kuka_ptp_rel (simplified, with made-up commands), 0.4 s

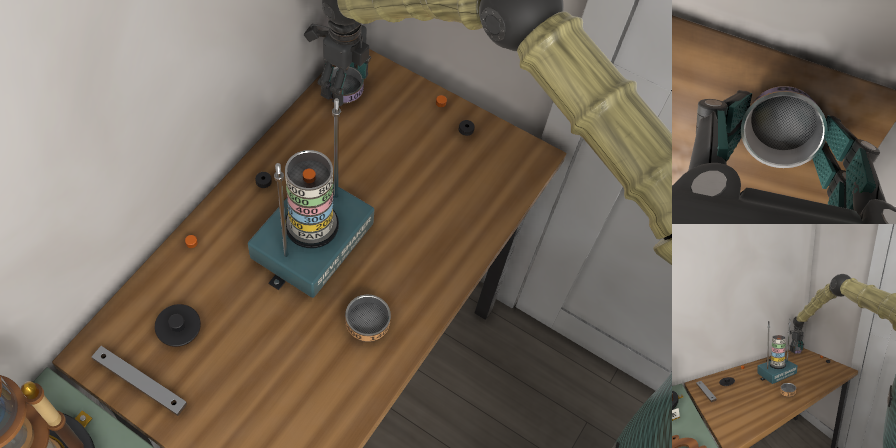R joints 112 34 -10 59 -5 -49 -15, 805 -728 28, -1 -1 -100, -29 -96 1, 78. Torso joints 608. Camera 444 425 1458, 16 -49 -86, -95 -32 0

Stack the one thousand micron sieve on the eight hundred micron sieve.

PTP_REL {A1 0.88, A2 -0.18, A3 -0.36, A4 0.67, A5 -0.13, A6 -0.05, A7 0.17}
GRIP(68.2)
